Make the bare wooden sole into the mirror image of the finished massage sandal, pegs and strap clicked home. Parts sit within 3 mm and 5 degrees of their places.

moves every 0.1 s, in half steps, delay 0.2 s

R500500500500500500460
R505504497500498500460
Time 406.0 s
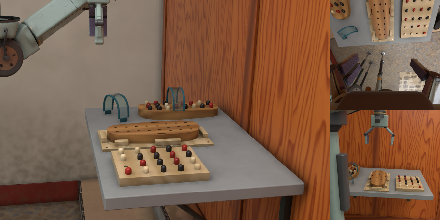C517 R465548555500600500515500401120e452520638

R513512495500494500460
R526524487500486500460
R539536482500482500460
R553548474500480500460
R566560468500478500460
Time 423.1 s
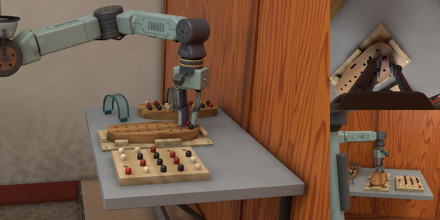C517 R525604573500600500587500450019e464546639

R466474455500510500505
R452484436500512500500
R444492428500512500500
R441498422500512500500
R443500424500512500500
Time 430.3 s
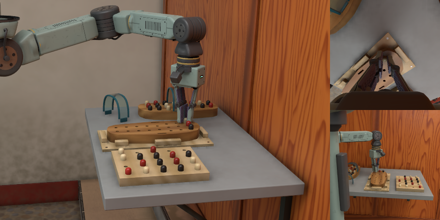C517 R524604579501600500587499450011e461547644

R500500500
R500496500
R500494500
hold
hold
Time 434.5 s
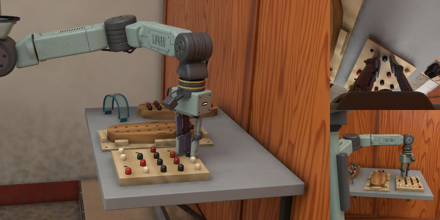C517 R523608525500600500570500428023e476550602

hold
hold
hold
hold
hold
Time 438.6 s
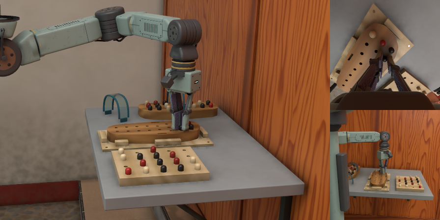C517 R520604563501600499579499439011e466547636

R500496500
hold
R500494500
hold
hold
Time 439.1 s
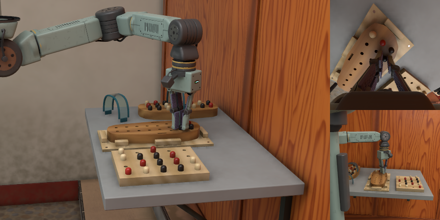C517 R520604564500600499579499439011e466547636

hold
R500502500
R500504500502500501510
R500504500502500501508
R499500498500500500500
hold
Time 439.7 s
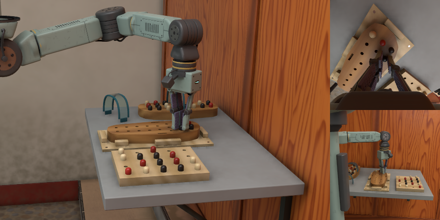C517 R520604563500600500579500439016e466547636

hold
R501488502
R497474497500502500500
R489470474500506500500
R480472445500512500505
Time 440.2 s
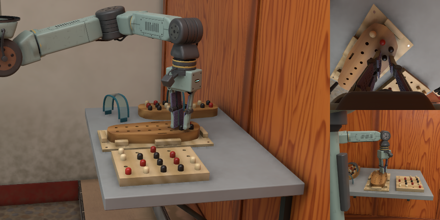C517 R520602563500600500579500439019e466546635

R472482423500514500500
R467492412500514500500
R463498406500514500500
R464500408500514500500
R463502406500514500500
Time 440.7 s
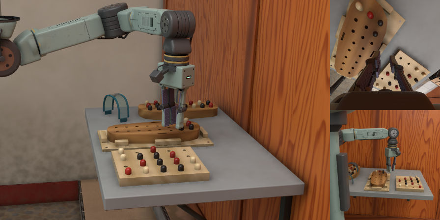C517 R512598544500600500571500430024e470543623

R464506410500514500500
R472516425498514501500
R479524441498514501500
R488522468498510501500
R495514489500506500500
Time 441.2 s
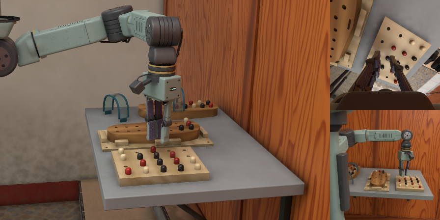C517 R504601522500600500561500421024e475545607

R500508500
hold
R500500500
hold
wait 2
R500512500
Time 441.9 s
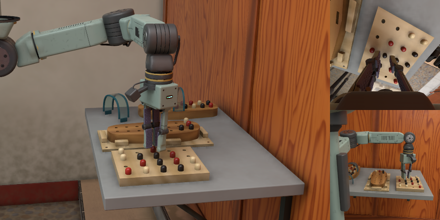C517 R504603521500600500559500419024e475546606

R500524500
R500526500
R500518500
R500510500
hold
hold
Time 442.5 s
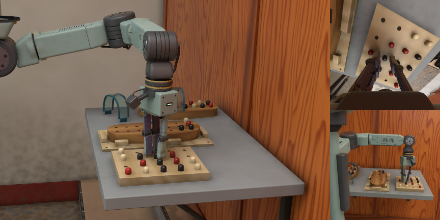C517 R503607521500600500559500419024e476548606

R500500500499500498476
hold
hold
hold
hold
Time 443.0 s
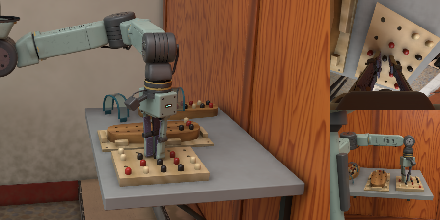C517 R504608521501600500559500419013e476548607

hold
hold
hold
R500498500
R500488500
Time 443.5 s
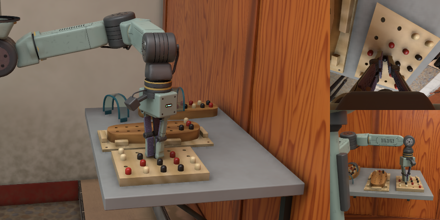C517 R504608521500600500559500419011e476548607

R501476502
R502458508500494500500
R507446521500488500500
R515450550501486502500
R522466577501484502500
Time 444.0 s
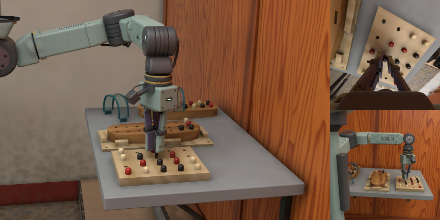C517 R504601522501600500561500421011e474544608

R528484592500484500500
R529494598500486500500
R529500596501486502500
R529502598501486502500
R529502598500486500500
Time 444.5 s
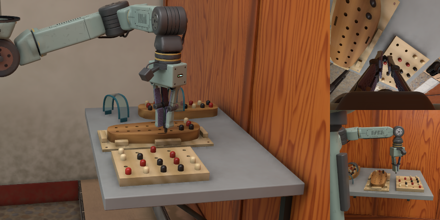C517 R510594544500600499572500430011e469542626

R528504594502484499500
R524510578502484499500
R520518561502486499500
R511518536500490500500
R504514515500494500500
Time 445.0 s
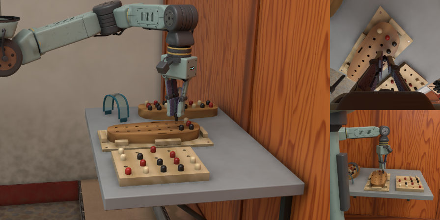C517 R518596567500600500581500441011e463543640

R501508504
R500504500
hold
hold
hold
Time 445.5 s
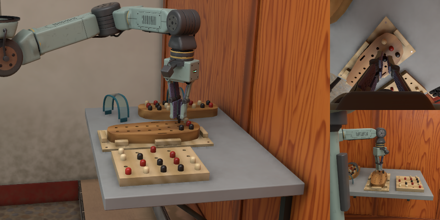C517 R519599571500600500583500444011e462544641

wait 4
R500508500
R500514500
R500516500
R500514500
R500518500
R500522500
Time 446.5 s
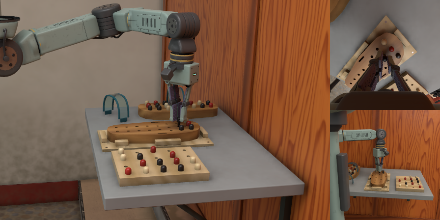C517 R519602571500600500583500444011e462546641

R500528500
R500530500
R500528500
R500520500
R500510500
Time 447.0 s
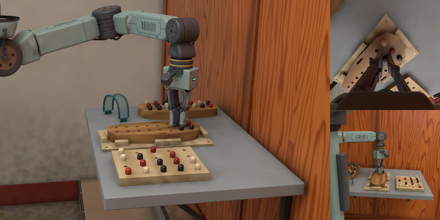C517 R519604571501600500583499444011e463547642

R500502500
R500498500
R500496500
hold
hold
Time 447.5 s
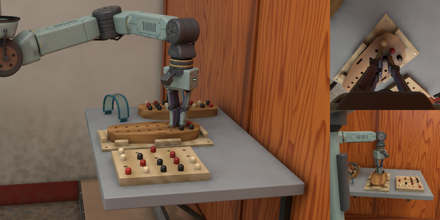C517 R519604571500600500583500444011e463547642

R500496500
hold
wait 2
R500502500
R500504500500500500510
R500504500500500500508
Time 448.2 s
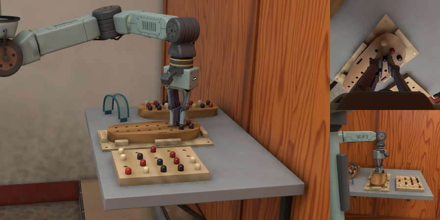C517 R519604571500600500583500444011e463547642

hold
hold
hold
hold
hold
hold
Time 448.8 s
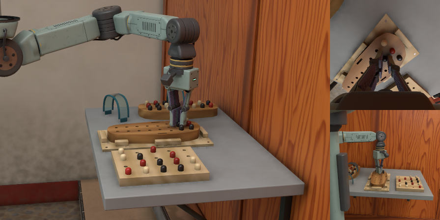C517 R519605571500600500583500444016e463547642

R500498500
R500486500
R499474496
R489470474
R476472448500500500505
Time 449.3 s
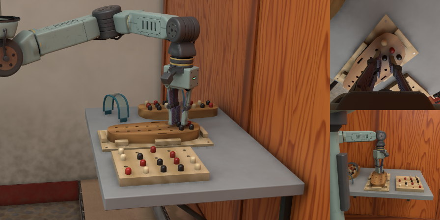C517 R519602570500600500583500444019e463546641

R469482428
R466492418
R463498413
R463500414
R463502414
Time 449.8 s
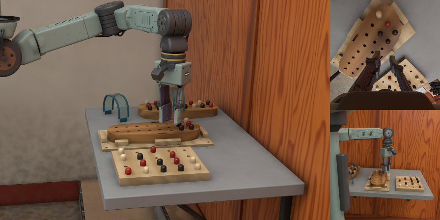C517 R511598552500600500583500444024e467542631

R466506418
R469516428
R475524444
R488522470
R497514488
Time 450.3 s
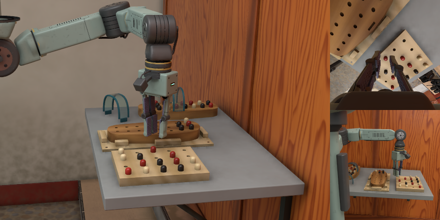C517 R502601532500600500583500444024e472542617

R499506498
hold
hold
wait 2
R501514502
R501526502
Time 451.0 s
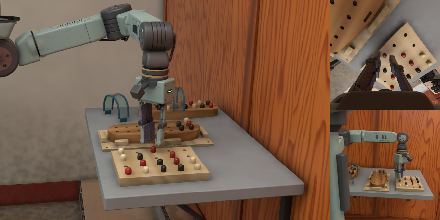C517 R502603530500600500583500444024e473543616

R500524500
R499516498
R499508498
R500504500
hold
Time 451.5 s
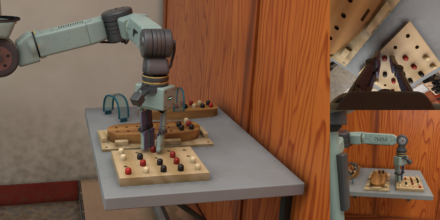C517 R502607530500600500583500444024e473546616

R500500500500500500476
R500500500
hold
hold
hold
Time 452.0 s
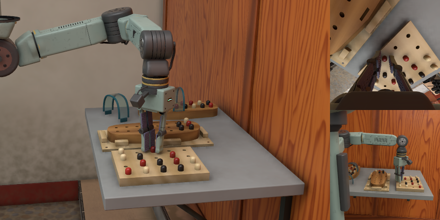C517 R502608530500600500583500444013e473546616

hold
hold
hold
R500494500
R500482500
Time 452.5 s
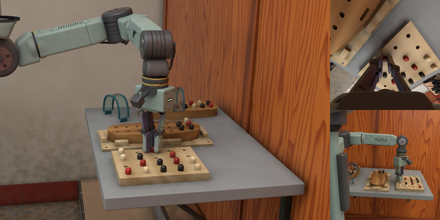C517 R502608530500600500583500444011e473546616

R502466506
R504450514
R511448534
R520458561
R527476580
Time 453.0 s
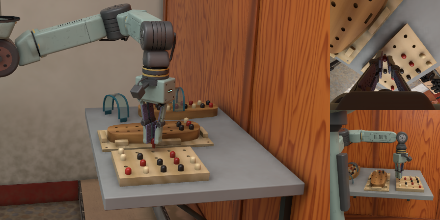C517 R502599532500600500583500444011e471541619

R529490588
R529498589
R532500591e471498557
R531500589
R530502591
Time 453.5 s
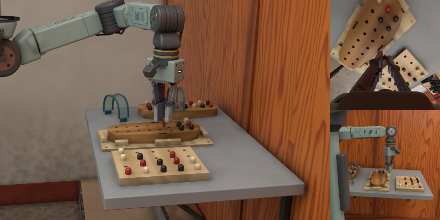C517 R509595555500600499583500444011e465541635

R527508582
R524516568
R516518545
R508516525
R502512508
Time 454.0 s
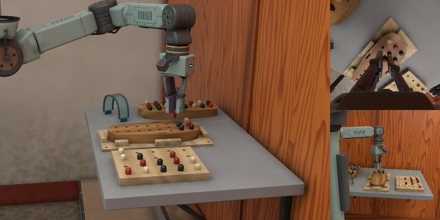C517 R517597576500600499583500444011e459543646

hold
R500502500
hold
hold
hold
hold
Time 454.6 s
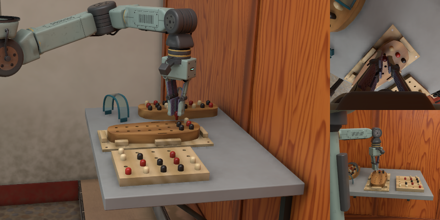C517 R517599578500600500583500444011e459544646

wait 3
R500508500
R500514500
R500516500
R500514500
R499518502
R500524500
R500528500
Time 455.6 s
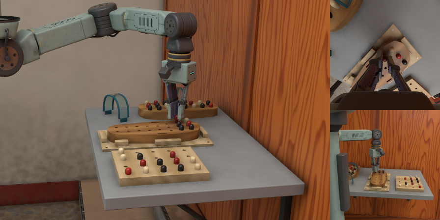C517 R517602578500600500583500444011e459546647

R500528500
R500526500
R500520500
R500510500
R500502500
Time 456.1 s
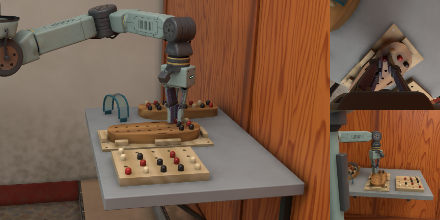C517 R517604578501600500583499444011e459547647

R500498500
R500496500
hold
R500496500
hold
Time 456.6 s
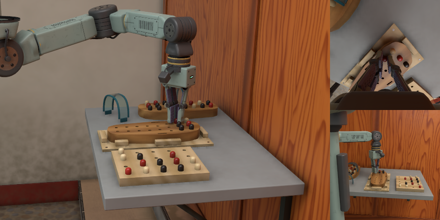C517 R517604578500600500583500444011e459546647

hold
hold
R500500500
R500504500500500500510
R500504500500500500508
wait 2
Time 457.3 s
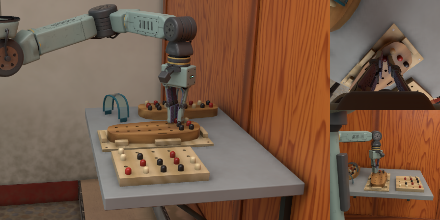C517 R517605578500600500583500444014e459546647

R500498500
R500486500
R497474497
R484470477
R467474453500502500505
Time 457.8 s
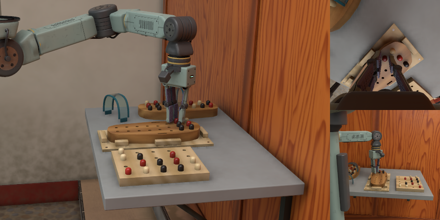C517 R517602578500600500583500444019e459545647

R450484428500504500500
R441494414
R437498407500504500500
R437498407
R437500407
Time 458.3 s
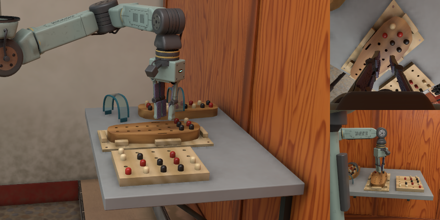C517 R506598561500600500582500443024e462541639

R437500407501504502500
R437502407
R440504410498504501500
R450514426
R464524447498502501500
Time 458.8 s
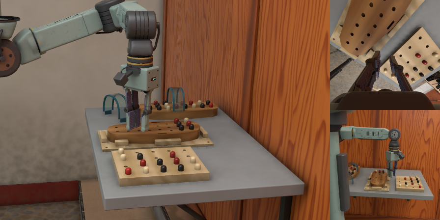C517 R489598536500600501580500440024e469538622

R480524472
R494516491500502500500
hold
hold
hold
